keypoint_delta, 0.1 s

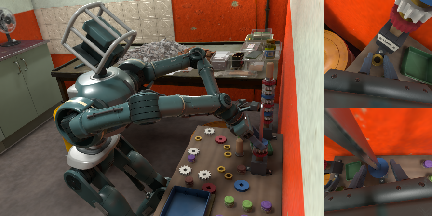R 285 601 824, 65 75 -10, -15 0 -99, 61. L 320 723 1058, 67 74 3, 6 -1 -100, 28. Base. Camera 741, -5 46 89, 99 12 0

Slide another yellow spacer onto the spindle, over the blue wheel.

R500500500501500504499500495 L500500500500500506500500494 B500500500
